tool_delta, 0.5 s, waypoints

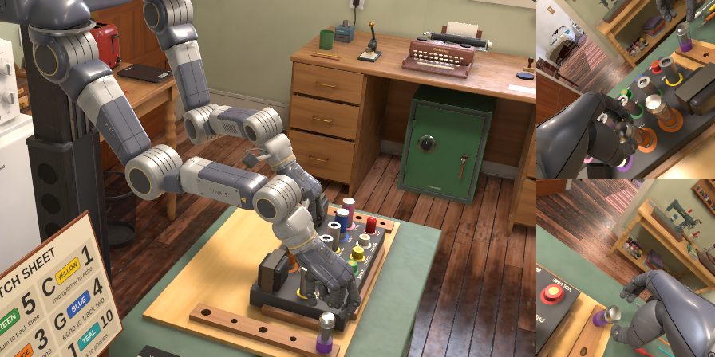R 160 781 999, 0 100 0, 93 0 -37, 45, tips 15 17 124, 24 77 126, 6 77 126, -10 40 66, -21 39 60. L 116 782 1290, 1 100 -1, -87 2 49, 23, tips 15 -28 124, 24 -66 125, 5 -66 124, -10 -43 56, -22 -42 51. Base. Camera 1754, 3 46 89, 100 -6 0

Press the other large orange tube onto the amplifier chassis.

R500501500500500500499t500500500i500500500m500500500r500500500l500500500 L500498495499499500487t501483495i498509497m501508498r500500500l500500501 B500500500
